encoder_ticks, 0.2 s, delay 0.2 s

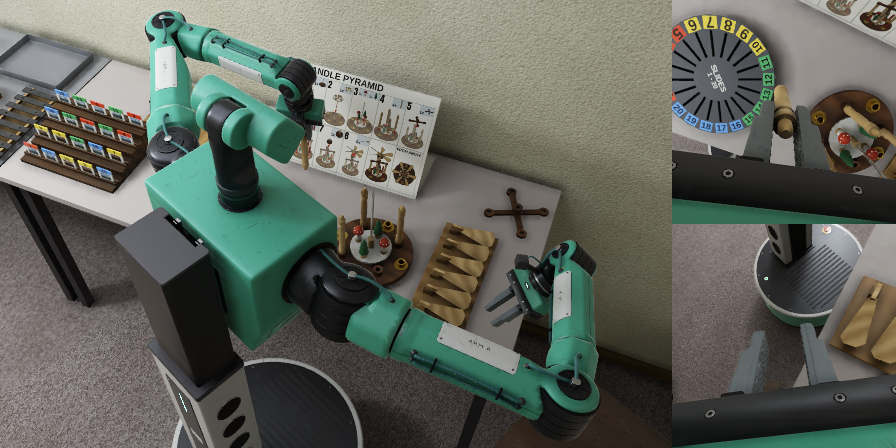R joints 74 72 -87 101 -59 100 -118, 412 -382 189, -59 36 -72, 53 85 0, 30. L joints 99 59 -89 137 88 -97 112, 424 250 304, 16 12 -98, 57 -82 -1, 18. Torso joints 678. Base. Camera -390 -718 1473, 44 46 -77, 72 -70 -1
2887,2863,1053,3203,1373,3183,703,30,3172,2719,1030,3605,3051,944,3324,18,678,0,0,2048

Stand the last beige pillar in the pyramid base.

2888,2864,1053,3204,1373,3183,704,30,3185,2510,1040,3574,3088,940,3487,0,677,0,0,2048
